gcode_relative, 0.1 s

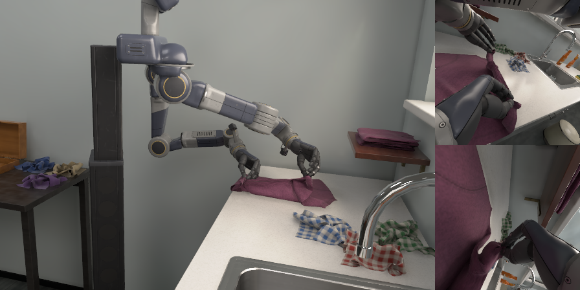R 578 -190 1006, -33 -76 -56, 92 -39 -1, 0, tips 16 38 125, 21 53 126, 8 50 125, -12 47 121, -28 49 109. L 373 -99 971, -46 -72 -53, -84 54 0, 0, tips 20 -46 122, 23 -60 127, 6 -54 126, -13 -48 122, -28 -49 109. Base. Camera -73 -1368 1442, 25 93 -25, 97 -24 5

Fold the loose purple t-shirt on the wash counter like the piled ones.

G4 P0
